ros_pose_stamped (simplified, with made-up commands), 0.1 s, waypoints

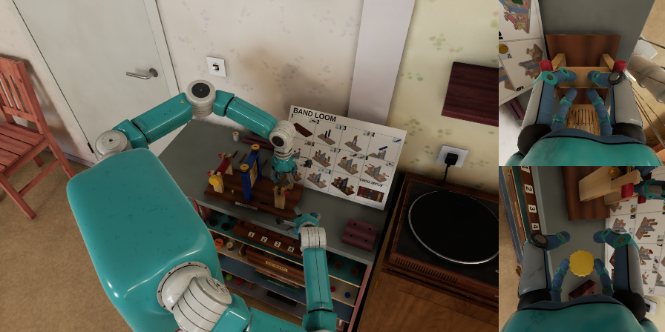R 472 -71 84, 39 66 -64, 92 -26 29, 54, tips 0 -32 123, 31 0 123, 0 36 124, -36 0 124. L 514 87 127, 1 0 -100, -17 -99 0, 27, tips 0 21 123, 20 0 122, 0 -20 122, -20 0 122. Base. Camera -11 -630 1125, 33 61 -72, 83 -55 -8
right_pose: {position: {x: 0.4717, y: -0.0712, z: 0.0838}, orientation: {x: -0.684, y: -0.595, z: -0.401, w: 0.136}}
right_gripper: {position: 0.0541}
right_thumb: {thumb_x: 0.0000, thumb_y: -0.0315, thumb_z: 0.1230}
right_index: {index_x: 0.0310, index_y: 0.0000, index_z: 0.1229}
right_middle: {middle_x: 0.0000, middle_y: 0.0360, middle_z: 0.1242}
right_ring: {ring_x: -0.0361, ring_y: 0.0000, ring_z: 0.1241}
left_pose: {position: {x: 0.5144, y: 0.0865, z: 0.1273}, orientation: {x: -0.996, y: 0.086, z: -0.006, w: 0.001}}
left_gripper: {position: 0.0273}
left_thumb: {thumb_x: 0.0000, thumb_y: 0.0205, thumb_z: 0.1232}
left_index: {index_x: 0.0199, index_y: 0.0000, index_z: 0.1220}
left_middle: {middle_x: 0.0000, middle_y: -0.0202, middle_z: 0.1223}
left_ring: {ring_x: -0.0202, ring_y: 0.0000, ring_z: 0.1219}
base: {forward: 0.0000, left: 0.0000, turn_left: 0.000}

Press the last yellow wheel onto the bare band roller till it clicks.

right_pose: {position: {x: 0.4243, y: -0.0160, z: 0.0938}, orientation: {x: -0.373, y: -0.837, z: -0.399, w: 0.002}}
right_gripper: {position: 0.0395}
right_thumb: {thumb_x: 0.0000, thumb_y: -0.0308, thumb_z: 0.1226}
right_index: {index_x: 0.0313, index_y: 0.0000, index_z: 0.1229}
right_middle: {middle_x: 0.0000, middle_y: 0.0184, middle_z: 0.1190}
right_ring: {ring_x: -0.0186, ring_y: 0.0000, ring_z: 0.1189}
left_pose: {position: {x: 0.5144, y: 0.0865, z: 0.1117}, orientation: {x: -0.996, y: 0.088, z: 0.003, w: 0.001}}
left_gripper: {position: 0.0269}
left_thumb: {thumb_x: 0.0000, thumb_y: 0.0204, thumb_z: 0.1236}
left_index: {index_x: 0.0209, index_y: 0.0000, index_z: 0.1245}
left_middle: {middle_x: 0.0000, middle_y: -0.0202, middle_z: 0.1242}
left_ring: {ring_x: -0.0202, ring_y: 0.0000, ring_z: 0.1251}
base: {forward: -0.0008, left: -0.0001, turn_left: 0.001}
